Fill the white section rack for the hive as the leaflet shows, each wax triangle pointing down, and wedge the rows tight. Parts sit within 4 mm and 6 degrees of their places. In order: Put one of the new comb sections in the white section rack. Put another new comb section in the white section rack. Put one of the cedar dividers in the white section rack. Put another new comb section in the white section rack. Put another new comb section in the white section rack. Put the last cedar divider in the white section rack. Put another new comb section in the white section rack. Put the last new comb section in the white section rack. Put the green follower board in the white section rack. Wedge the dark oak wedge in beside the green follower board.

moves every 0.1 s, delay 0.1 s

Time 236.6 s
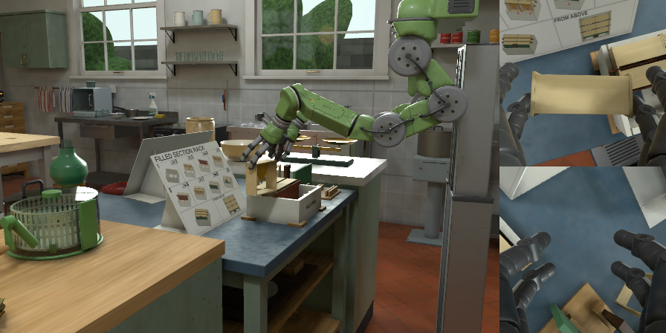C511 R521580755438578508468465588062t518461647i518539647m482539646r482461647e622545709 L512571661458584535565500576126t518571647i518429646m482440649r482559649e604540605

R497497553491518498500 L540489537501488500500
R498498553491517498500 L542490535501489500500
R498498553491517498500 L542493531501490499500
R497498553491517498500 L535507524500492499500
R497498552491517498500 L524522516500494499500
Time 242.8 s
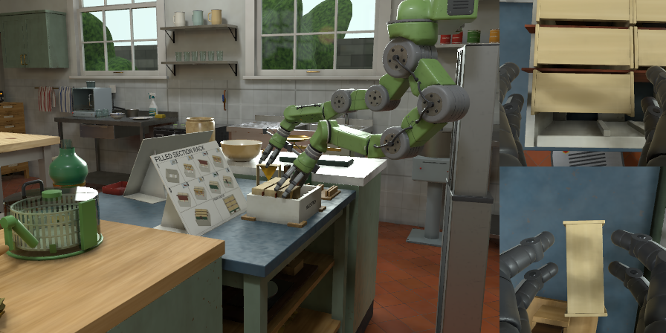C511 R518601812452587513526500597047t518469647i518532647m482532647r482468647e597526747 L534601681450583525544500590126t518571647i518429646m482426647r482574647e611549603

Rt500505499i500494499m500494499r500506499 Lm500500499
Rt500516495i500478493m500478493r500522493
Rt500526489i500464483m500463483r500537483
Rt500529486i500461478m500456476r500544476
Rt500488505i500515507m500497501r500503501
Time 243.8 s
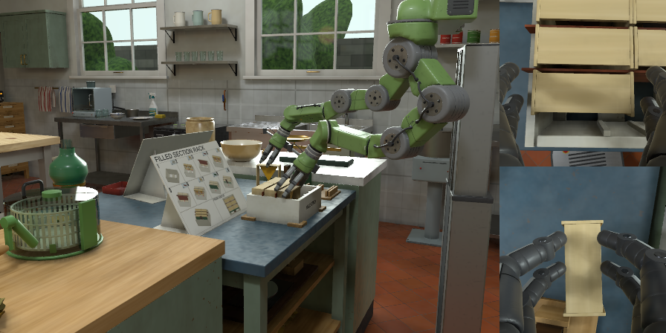C511 R518600812452587513526500597030t518477647i518523646m482527648r482473648e597526747 L534601681450583525544500590126t518571647i518429646m482426646r482574647e611549603

R500488498m500492499r500508499e501497498 L502489498e500491500
R501475498r500508498e503500496 L502479496e501492499
R502462498m500491498r500509498 L494473490
R502450497500499501500m500490497 L483472482
R503445491500497500500r500510497 L469477476500499500500
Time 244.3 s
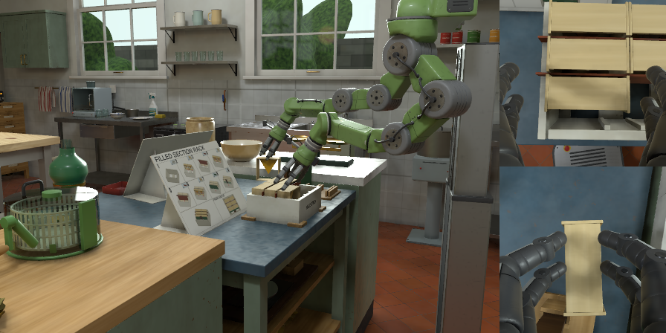C511 R518586811451586513526500597030t518477647i518523646m482526648r482474648e599524745 L531591678450583525544500590126t518571647i518429646m482426646r482574647e611545602

R505446483500494500500m500489497 L460484472
R507452472500490500500m500489497r500511497 L455488470500498501500
R511462461500486499500m500488496r500512496 L455489470
R514475452499482499500 L455488470
R515485447499480499500m500487496r500513496 L456488470500498501500
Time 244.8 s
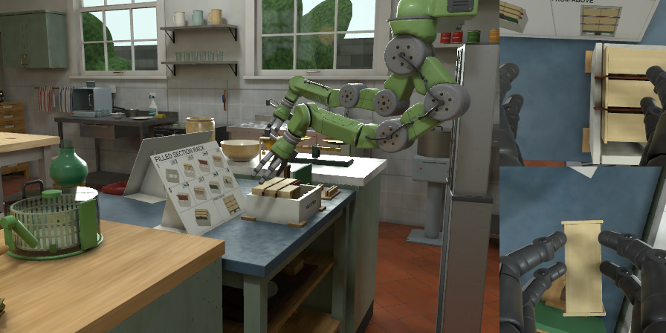C511 R522565796450586505507499600030t518477647i518523646m482526647r482474647e605521736 L509585664449583524543500590126t518571647i518429646m482426646r482574647e605544606

R516493445499479499500 L458489472
R516497444499479500500m500486496r500514496 L462490475
R516499444499479500500 L470492479500499501500
R516499444499479499500m500485496r500515496e513511479 L479493484e490498501
R516499445499479499500m500484495 L489496491e492500501
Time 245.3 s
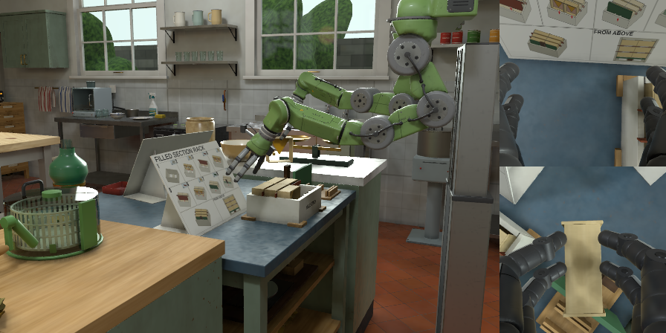C511 R529563771451586489476498597030t518477647i518523646m482526647r482474647e613525725 L492581653448582523541500591126t518571647i518429646m482426646r482574647e595542608

R516499445498479499500r500516495
R516498445498479499500m500483495r500517495
R516499444499478499500
R516500444499478499500m500483495r500518495
R515499444499479499500m500482494
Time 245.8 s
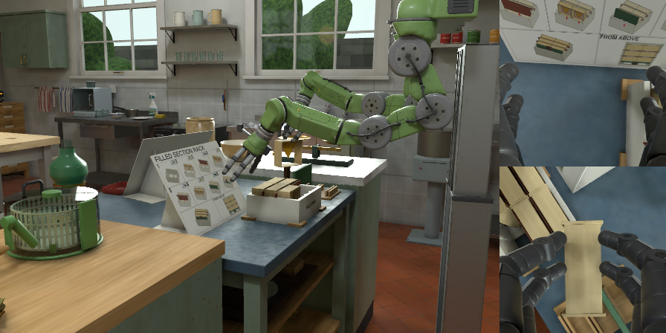C511 R537563743459587473443499582030t518477647i518523646m482526647r482474647e620528714 L490580652448582523541500591126t518571647i518429646m482426646r482574647e593542609

R515499444499479499500r500519494
R515499444499479499500m500481494
R516500445499479499500r500520494
R515502447498480499500m500480494
R513513456498483499500r500521494
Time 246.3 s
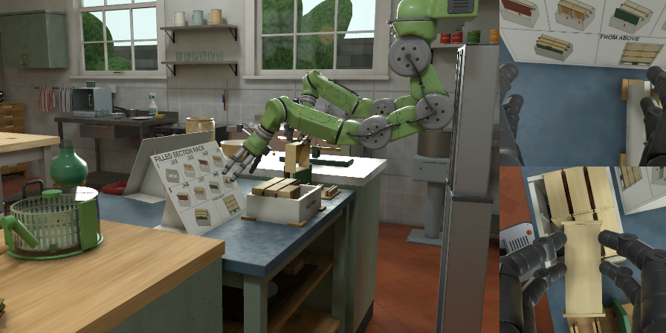C511 R545562715471587460418499557030t518477647i518523646m482526647r482474647e626534705 L490580651448582523541500591126t518571647i518429646m482426646r482574647e593542609

R509525468499487499500r500521493
R505530482m500479493r500522493
R503527493
R502516499m500478493r500523493
hold
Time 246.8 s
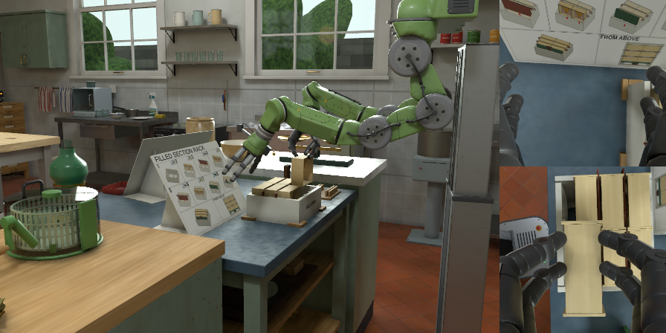C511 R548575703478587456411501545030t518477647i518523646m482526647r482474647e629541701 L490580652448582523541500591126t518571647i518429646m482426646r482574647e593542609

Rm500477493r500524492
hold
Rm500476492
Rr500525492
R501500500m500475492r500525491
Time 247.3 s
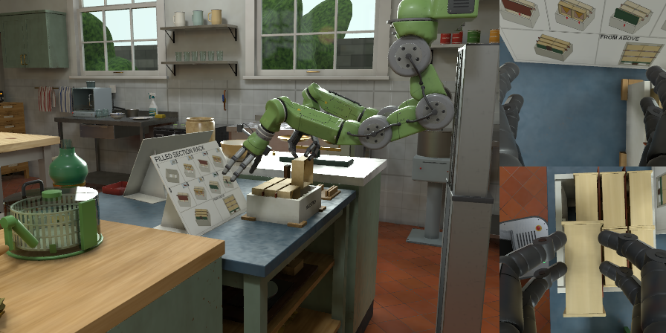C511 R548575703478587456411500545030t518477647i518523646m482526647r482475647e629541701 L490580651448582523541500591126t518571647i518429646m482426646r482574647e593542609

R501500501 L501499501
Rm500474491r500526491 L501499501
hold
hold
R500501497499499501500m500473490r500527490
R499502495
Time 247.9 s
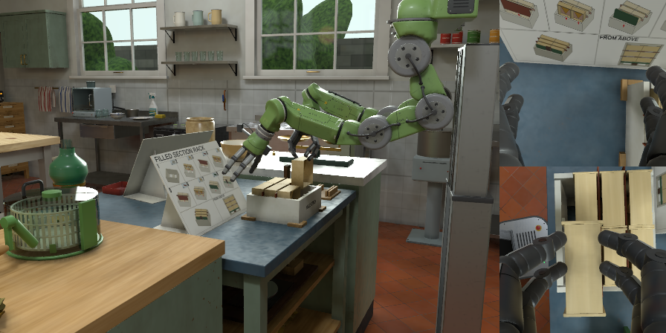C511 R548575704478587456411500545030t518477647i518523646m482526647r482475647e629541701 L490580652448582523541500591126t518571647i518429646m482426646r482574647e593542609

R499504496m500472490r500528490
R499506498
R500511500m500471489r500528489
R501515500500500501500r500529489
R504519499502500504500m500470489
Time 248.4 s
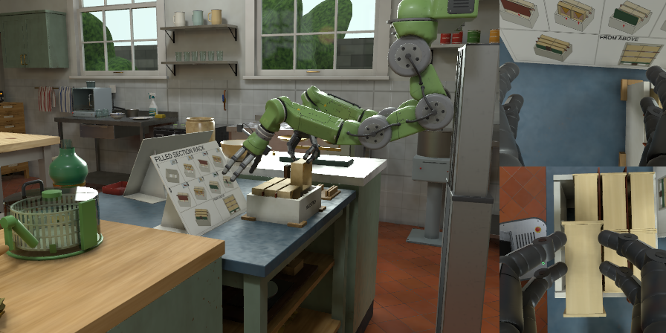C511 R547578702478586455410500544030t518477647i518523646m482526647r482475647e629543701 L490580652448582523541500591126t518571647i518429646m482426646r482574647e593542609

R507522497503500506500
R509523495504500508500m500470488
R508523495504500508500m500469488r500530488
R506523497503500507500
R504522499502500505500m500469487r500531488
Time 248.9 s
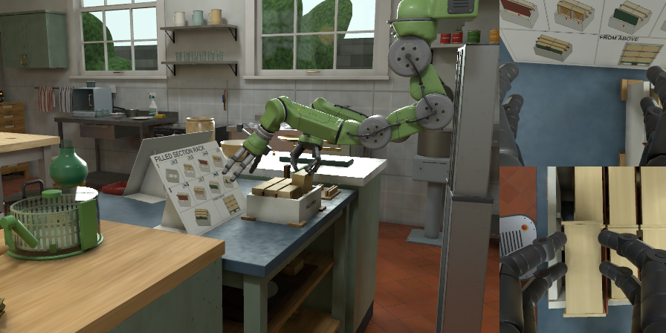C511 R549589701470586459411489543030t518477647i518523646m482526647r482475647e638550697 L490580652448582523541500591126t518571647i518429646m482426646r482574647e593542609

R502519500m500468487 L500500500
R500514500r500531487
R499507500
Rm500467486r500532487
hold
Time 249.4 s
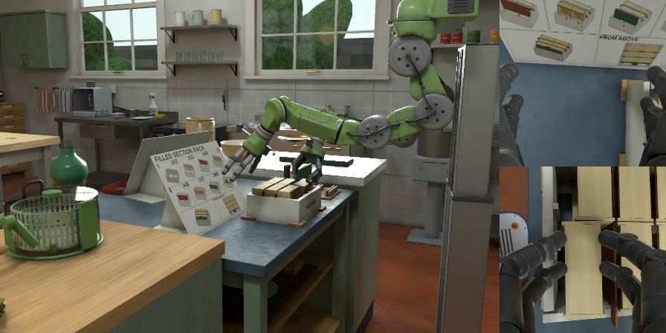C511 R549598701466585460411485543030t518477647i518523646m482526647r482475647e641554695 L490580652448582523541500591126t518571647i518429646m482426646r482574647e593542609

hold
Rt500494500i500506500m500472487r500527488
Rt500488500i500511500m500478490r500520491
Rt500488500i500512500m500481491r500517491
Rm500484492r500516492
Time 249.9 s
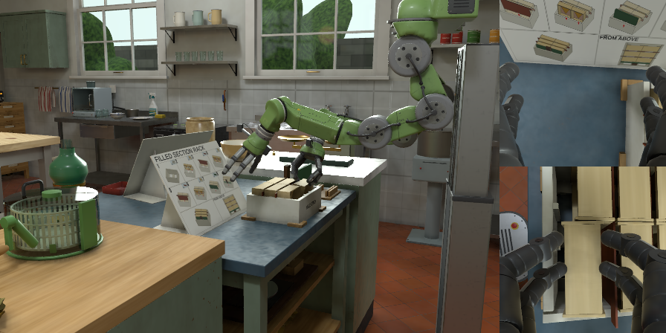C511 R550598701466585460411485543041t518471647i518528647m482525646r482474646e641554695 L490580652448582523541500591126t518571647i518429646m482426646r482574647e593542609

Rm500486494r500515494
Rm500488495r500513495
Rm500489496r500511497
Rm500491497r500509498
Rm500493498r500508498
Rm500495499r500506499
Rm500497500r500504500
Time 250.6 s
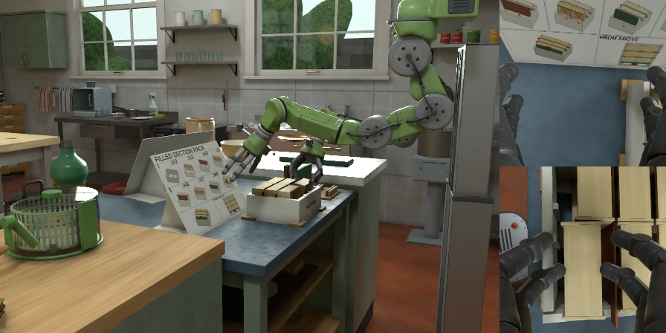C511 R550598701466585460411485543056t518464647i518536646m482526644r482473644e641554695 L490580652448582523541500591126t518571647i518429646m482426646r482574647e593542609

Rm500498500r500503500
Rm500500501r500501501
Rm500501501r500499501
Rm500502501r500498501
Rm500503501r500497501
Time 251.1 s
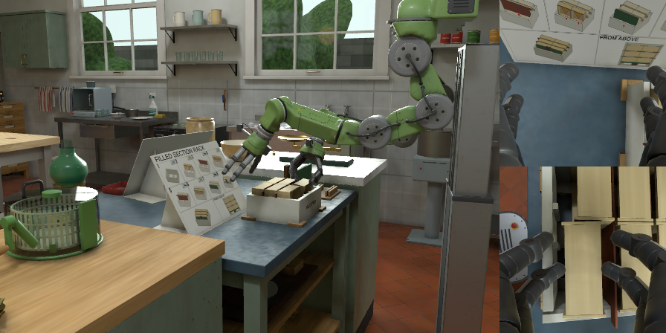C511 R549598701466585460411485543056t518464647i518536646m482528646r482472646e641554695 L490580652448582523541500591126t518571647i518429646m482426646r482574647e593542609

Rm500506501r500494501
Rm500506500r500493500
Rm500505500r500495500
Rr500497500
hold
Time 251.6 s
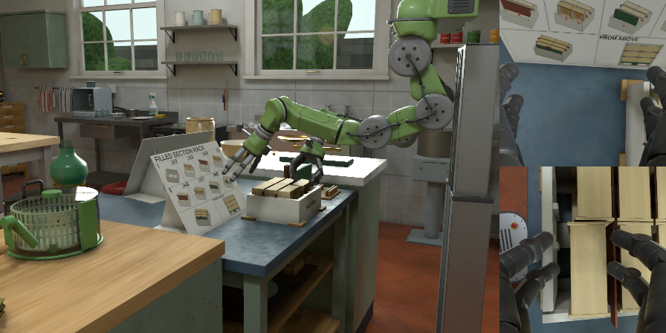C511 R549598701466585460411485543056t518464647i518536646m482535646r482465646e641554695 L490580652448582523541500591126t518571647i518429646m482426646r482574647e593542609

hold
R500489500t500506500i500495500m500494500r500506500
R498479503t500511500i500489500m500489500r500510500
R492475513t500509499i500487498m500487498r500513498
R486478525500500499500t500501500i500499500m500499500r500501500
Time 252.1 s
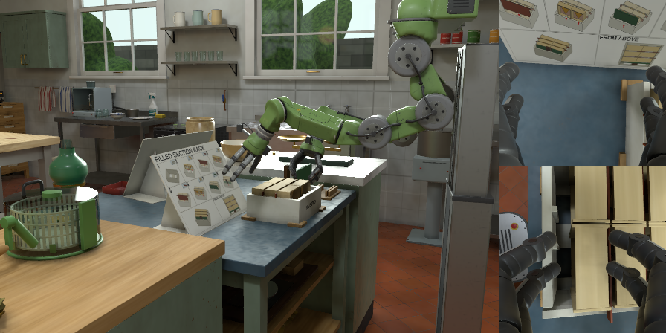C511 R549594702466585460411484543046t518469647i518532647m482531646r482469647e640552696 L490580652448582523541500591126t518571647i518429646m482426646r482574647e593542609

R480482537500500498500t500502500i500498500m500498500r500502500
R477488544500500498500t500511497i500486496m500486496r500514496
R478491548500501498500t500502500i500499500m500499500r500501500
R482490549500501498500t500507499i500491498m500491498r500510498
R490488550500500498500t500496502i500506503m500506503r500494503
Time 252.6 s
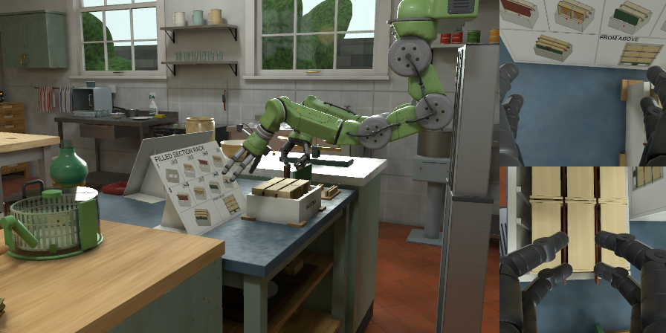C511 R538586723468586460411488544026t518478645i518520645m482520645r482480645e620545709 L490580652448582523541500591126t518571647i518429646m482426646r482574647e593542609

R498486550500500498500m500505502r500495502
R506486550500500497500t500495501i500506502
R512485550501501497500
R517485548501501497500
R520484547500500497500e493482528
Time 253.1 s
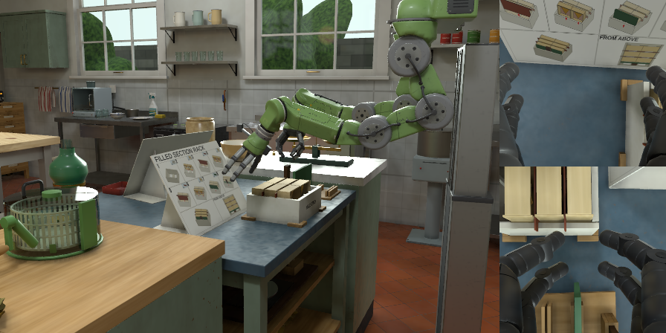C511 R539579749472587459410492544034t518475647i518525647m482525647r482475647e612535724 L490580652448582523541500591126t518571647i518429646m482426646r482574647e593542609

R523484545500500496500e495483529
R524484544500500496500e497479528 Le499500500
R525486540500500497500
R524487536500500497500
R520490528
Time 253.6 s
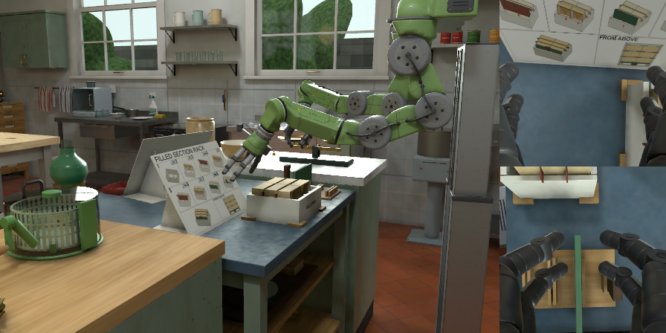C511 R551572772477588457410498544034t518475647i518525647m482525647r482475647e611525738 L490580652448582523541500591126t518571647i518429646m482426646r482574647e593542609

R514491520501500498500
R508494510
R503497502
hold
hold
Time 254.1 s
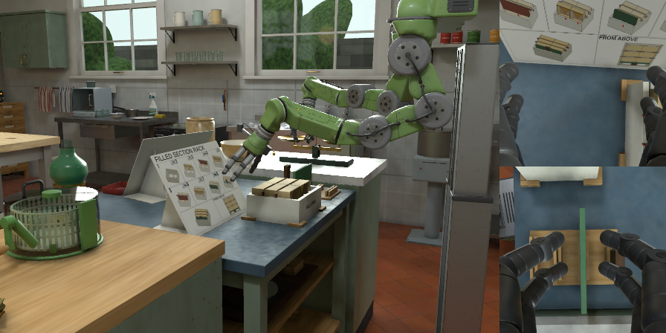C511 R556569780480588458410500544034t518475647i518525647m482525647r482475647e611522742 L490580652448582523541500591126t518571647i518429646m482426646r482574647e593542609

hold
hold
R501499498
hold
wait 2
R501510499
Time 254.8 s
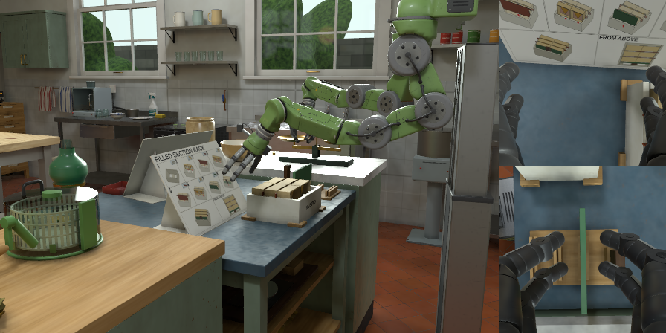C511 R556569779480588458410500544034t518475647i518525647m482525647r482475647e611522742 L490580652448582523541500591126t518571647i518429646m482426646r482574647e593542609

R501523499
R501538499
R501546500
R501548500
R502543500
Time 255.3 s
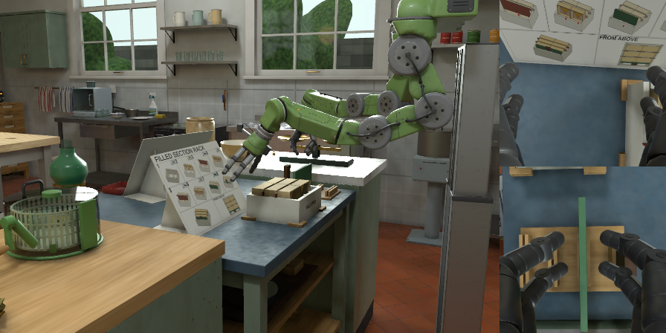C511 R556586780480588457410501543034t518475647i518525647m482525647r482475647e611530742 L490580652448582523541500591126t518571647i518429646m482426646r482574647e593542609

R501533499
R501523498
R501511498
hold
R501499499
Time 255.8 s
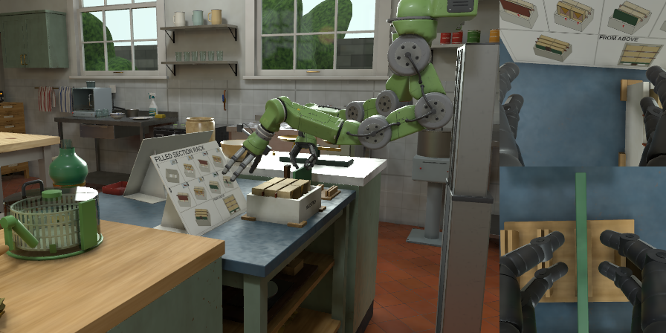C511 R556599780480588458410500543034t518475647i518525647m482525647r482475647e611538742 L490580652448582523541500591126t518571647i518429646m482426646r482574647e593542609

R501499499500501500500
Rt500503500i500496500m500497500r500503500
Rt500505500i500494500m500495500r500506500
Rt500505500i500494500m500495500
Rt500505500i500494500m500495500r500506500
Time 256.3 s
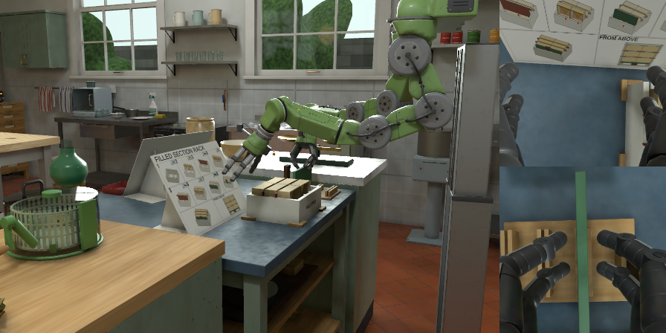C511 R556599780479588458410500544025t518479647i518520647m482521647r482480647e612539742 L490580652448582523541500591126t518571647i518429646m482426646r482574647e593542609

Rt500505500i500494500m500495500r500506500
Rt500505500i500494500m500495500r500506500
Rt500505500i500494500m500495500r500506500
Rt500505500i500494500m500495500r500506500
Rt500505500i500494500m500495500r500506500
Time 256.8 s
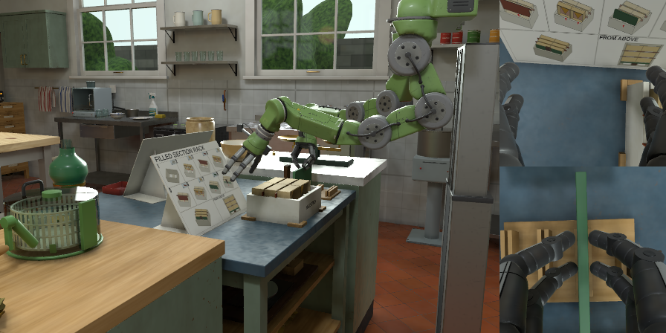C511 R556599780479588458410500544010t518486647i518513647m482515647r482487647e612539742 L490580652448582523541500591126t518571647i518429646m482426646r482574647e593542609

Rt500505500i500494500m500499500r500501500
Rt500505500i500494499r500501499
Rt500505500
R500499499t500503499i500495498m500493498r500507498
Rt500512493i500480489m500478490r500523489
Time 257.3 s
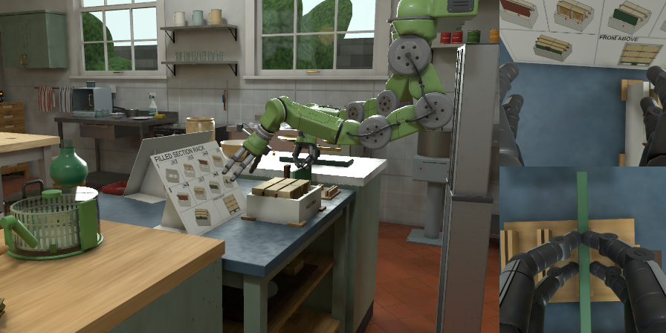C511 R556599780479588458410500544000t518493647i518506647m482514647r482488647e612539742 L490580652448582523541500591126t518571647i518429646m482426646r482574647e593542609

Rt500507496i500487494m500486494r500515494
Rt500501499i500496498m500494498r500507498
hold
R501497498t500501499
R501488498r500507497
R501476499
R501463499
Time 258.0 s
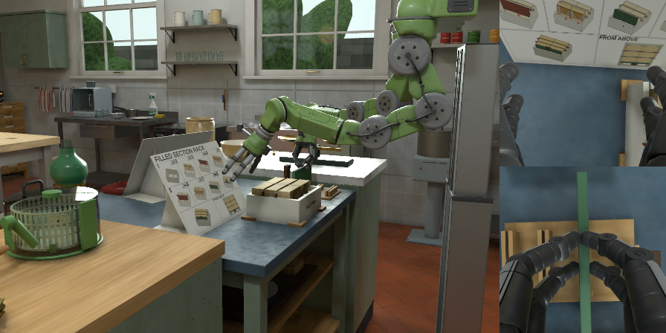C511 R556598780479588458410500544000t518492646i518505646m482513647r482489647e612538742 L490580652448582523541500591126t518571647i518429646m482426646r482574647e593542609

R500455494
R497455481
R495463467498499500500
R492474454497499501500
R491483447
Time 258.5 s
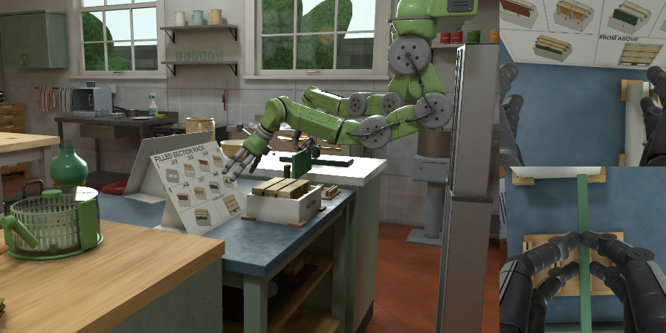C511 R554577771479588458410500544000t518492646i518505646m482513647r482489647e614528734 L490580652448582523541500591126t518571647i518429646m482426646r482574647e593542609

R490488443497500500500
R490489443497500500500
R491489444497499501500e508506472
R491490444497499501500
R492490444497500501500
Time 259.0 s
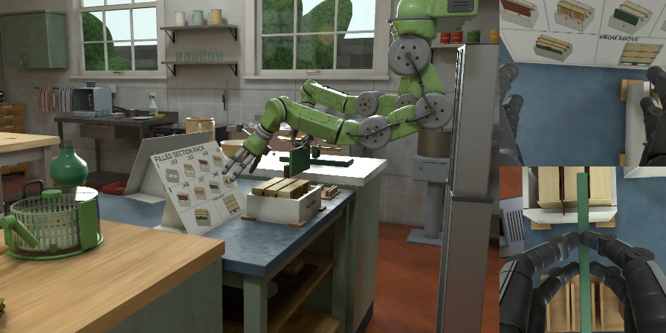C511 R549571743477586455410500544000t518492646i518505646m482513647r482489647e619530717 L490580652448582523541500591126t518571647i518429646m482426646r482574647e593543609

R493489444497500501500
R495490443497499501500
R497489443497499501500
R500490443497500501500
R503491443497500501500
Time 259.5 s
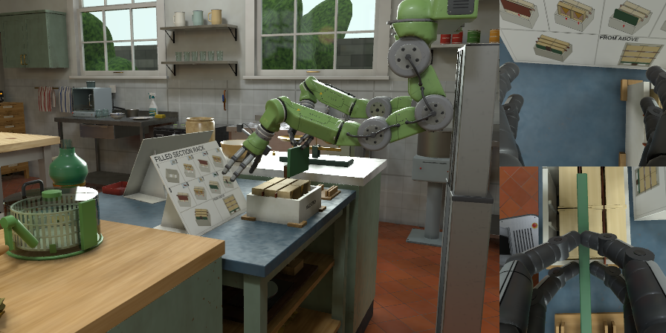C511 R546566715476585452410499544000t518492646i518505646m482513647r482489647e625534705 L490580652448582523541500591126t518571647i518429646m482426646r482574647e593543609

R506491443497500500500
R507493445497500500500
R507507456
R506522469498499501500
R504528483
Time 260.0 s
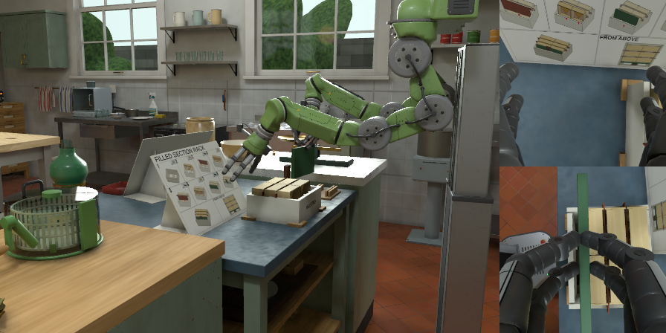C511 R548565690475583450411500545000t518492646i518505646m482513647r482489647e634540698 L490580652448582523541500591126t518571647i518429646m482426646r482574647e593543609

R502525494
R501514499
R501505500
hold
hold
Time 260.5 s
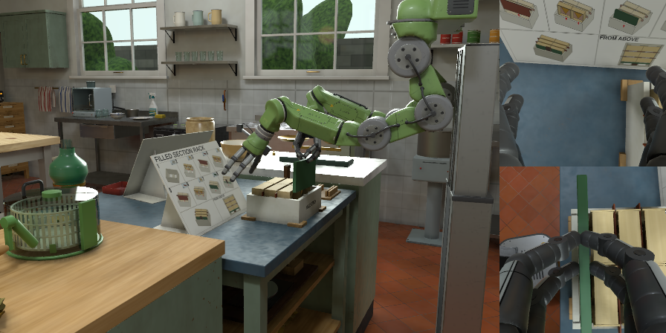C511 R549574687475582449410500544000t518492646i518505646m482513647r482489647e635543697 L490580652448582523541500591126t518571647i518429646m482426646r482574647e593543609

hold
hold
R501499501
hold
hold
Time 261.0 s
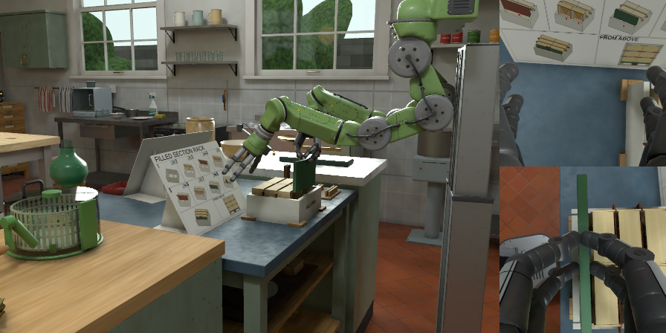C511 R549574687475582449410500544000t518492646i518505646m482513647r482489647e635543697 L490580652448582523541500591126t518571647i518429646m482426646r482574647e593543609

hold
hold
hold
hold
hold
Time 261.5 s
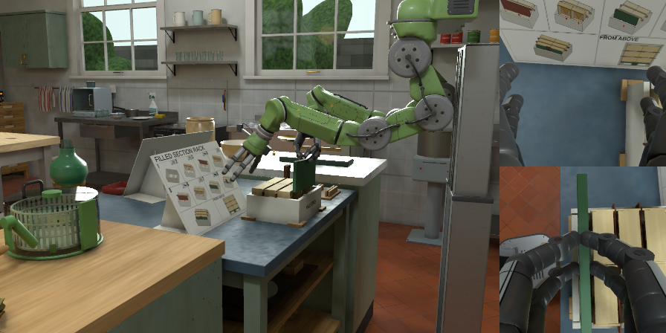C511 R549574687475582449410500544000t518492646i518505646m482513647r482489647e635543697 L490580652448582523541500591126t518571647i518429646m482426646r482574647e593543609

R499502501 Le501495500
R497504503500501500500
R497506503
R499508502
R501505502
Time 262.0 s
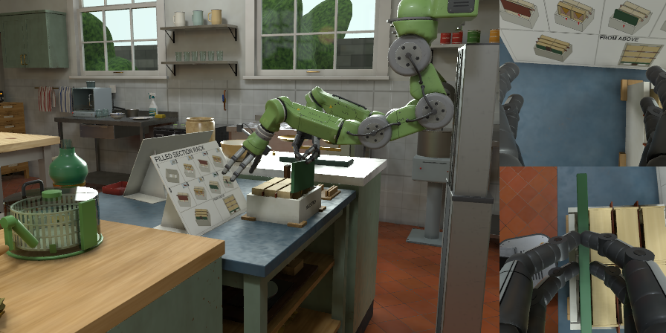C511 R547576688475582449411501545000t518492646i518505646m482513647r482489647e635544697 L490580652448582523541500591126t518571647i518429646m482426646r482574647e593542609

R503503504
R504504504
R503506502501500499500
R501508500
R500509498502500499500
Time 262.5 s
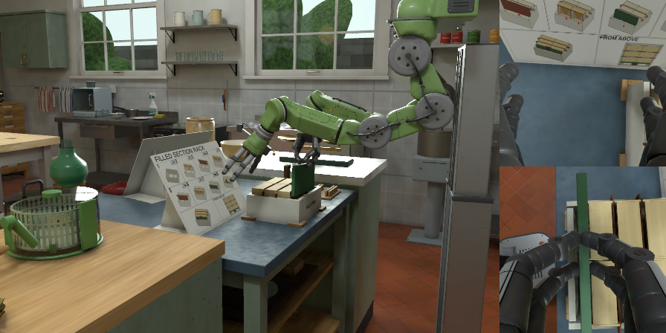C511 R548579690475583449411501545000t518492646i518505646m482513647r482489647e635545697 L490580652448582523541500591126t518571647i518429646m482426646r482574647e593542609

R499511496504500499500
R499512494505500498500
R498512494506500498500
R498514494506500497500
R499518496
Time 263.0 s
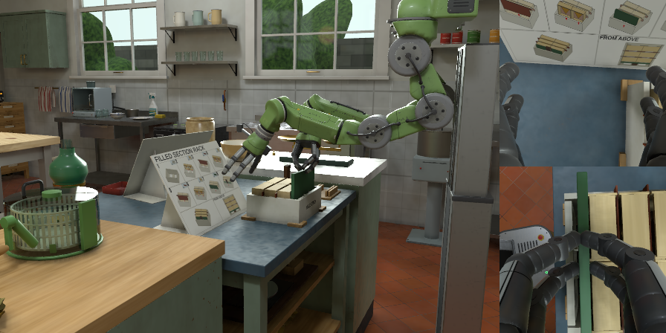C511 R547586688478587456411500545000t518492646i518505646m482513647r482489647e634547697 L490580652448582523541500591126t518571647i518429646m482426646r482574647e593542609

R501521497502500500500
R504521498501500502500
R506517498502500504500
R505510499
R503503499
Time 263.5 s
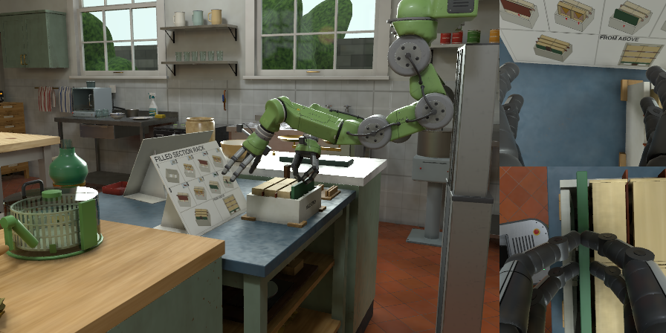C511 R547595687477588459411498545000t518492646i518505646m482513647r482489647e637550696 L490580652448582523541500591126t518571647i518429646m482426646r482574647e593542609

hold
hold
hold
hold
hold
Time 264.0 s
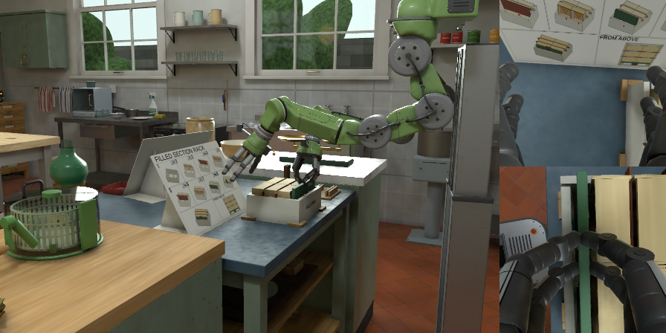C511 R548596686477588459411497545000t518492646i518505646m482513647r482489647e638550696 L490580652448582523541500591126t518571647i518429646m482426646r482574647e593542609

Rt500499499i500501499m500496498r500504498
Rt500493500i500509500m500502499r500497499
Rt500489501i500515501m500506500r500492500
Rt500490501i500514501m500506500r500491500
Ri500508501m500505500r500493500
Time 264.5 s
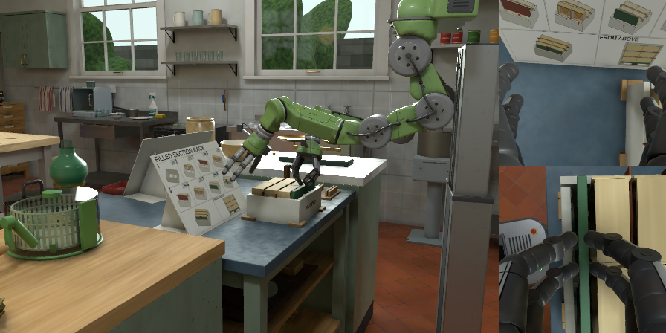C511 R548596686476588459411497545011t518485646i518512646m482515647r482486647e638550696 L490580652448582523541500591126t518571647i518429646m482426646r482574647e593542609

Ri500503500
Rr500499500
hold
hold
R501489500t500495500i500505500m500505500r500495500
R500478503500502500500t500490500i500511500m500511500r500490500
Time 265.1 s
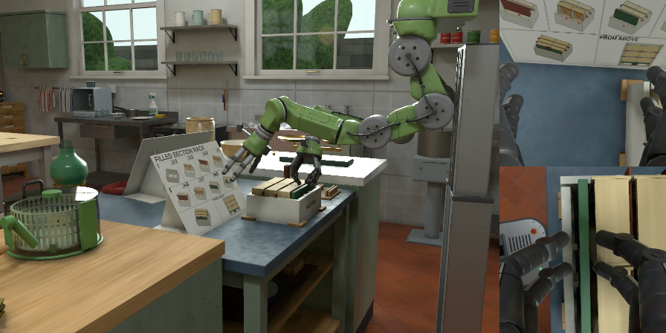C511 R548595686476588459411497545026t518479647i518521647m482521647r482479647e638550696 L490580652448582523541500591126t518571647i518429646m482426646r482574647e593542609

R496476517500507500500t500485500i500516500m500515500r500485500
R492482532500513499500t500488500m500512500r500487500
R489490543500517499500
R487495548500519499500
R488498550500520499500m500502500r500499500
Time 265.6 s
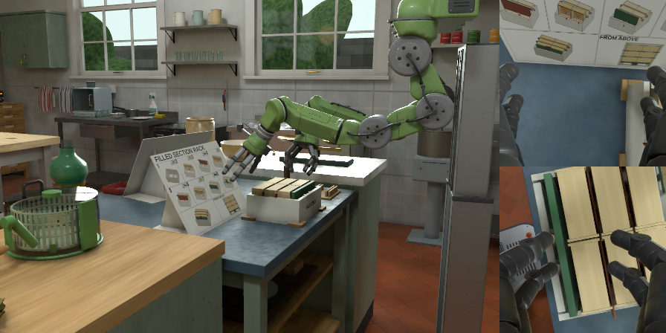C511 R543587703469588465423498564057t518463647i518536647m482536647r482463647e633547698 L490580652448582523541500591126t518571647i518429646m482426646r482574647e593542609

R490498549500520500500
R493498548501520500500
R495498547501520499500
R496498546501521499500
R497498546501521499500
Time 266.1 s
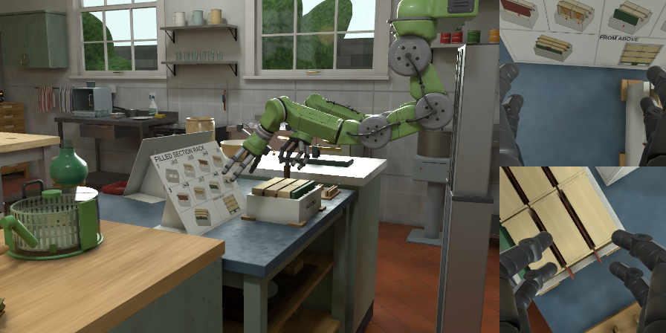C511 R539586728460589477450500587058t518463647i518536647m482537647r482463647e628546703 L490580652448582523541500591126t518571647i518429646m482426646r482574647e593542609

R499498545501521499500
R499498545501520500500
R500498544501520500500e492502512 Le499499500
R500498544501521499500
R501498544501521499500
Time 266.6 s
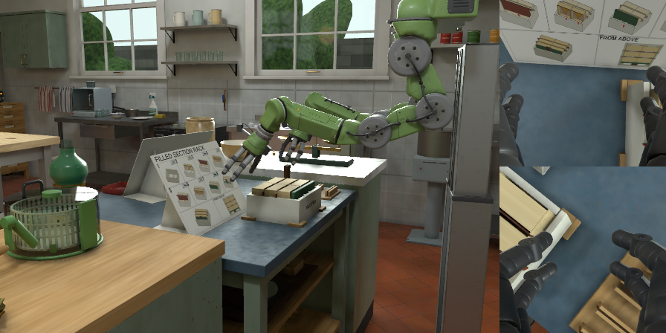C511 R538586752456590492484500599058t518463647i518536647m482537647r482463647e624545709 L490580652448582523541500591126t518571647i518429646m482426646r482574647e593542609

R501498544500520499500
R501498544500520499500
R500497544501521500500
R500498544501521499500
R500498543501520499500
